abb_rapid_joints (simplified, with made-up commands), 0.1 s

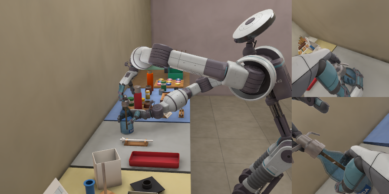R joints 90 16 -95 75 144 23 15, 865 245 101, 19 96 -20, 98 -20 -2, 73, tips 15 13 152, 29 106 154, 8 106 155. L joints 132 23 -117 73 88 -97 130, 866 193 269, -1 -10 -100, -8 -99 10, 109, tips 21 7 153, 30 -123 154, 6 -122 155. Torso joints 467. Base. Camera -213 1682 848, 50 -81 -31, -85 -52 -3
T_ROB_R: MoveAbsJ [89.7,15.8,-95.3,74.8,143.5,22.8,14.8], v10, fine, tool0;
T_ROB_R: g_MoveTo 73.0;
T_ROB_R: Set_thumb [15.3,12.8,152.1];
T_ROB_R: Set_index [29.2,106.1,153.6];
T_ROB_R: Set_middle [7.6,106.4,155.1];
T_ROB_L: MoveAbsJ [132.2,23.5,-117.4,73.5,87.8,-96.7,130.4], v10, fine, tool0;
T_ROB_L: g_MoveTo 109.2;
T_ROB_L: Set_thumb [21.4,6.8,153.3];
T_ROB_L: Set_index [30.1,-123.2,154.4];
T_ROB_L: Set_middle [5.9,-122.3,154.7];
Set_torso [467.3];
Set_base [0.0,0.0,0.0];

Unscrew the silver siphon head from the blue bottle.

T_ROB_R: MoveAbsJ [91.2,15.5,-97.3,75.1,145.9,23.7,13.1], v80, fine, tool0;
T_ROB_R: g_MoveTo 58.4;
T_ROB_R: Set_thumb [15.3,21.8,151.6];
T_ROB_R: Set_index [29.7,99.1,153.6];
T_ROB_R: Set_middle [7.6,102.9,154.1];
T_ROB_L: MoveAbsJ [132.2,23.5,-117.3,73.7,87.9,-96.5,130.4], v20, fine, tool0;
T_ROB_L: g_MoveTo 106.4;
T_ROB_L: Set_thumb [21.2,6.6,153.5];
T_ROB_L: Set_index [30.1,-123.1,154.5];
T_ROB_L: Set_middle [6.6,-116.1,155.1];
Set_base [-0.1,0.1,0.0];
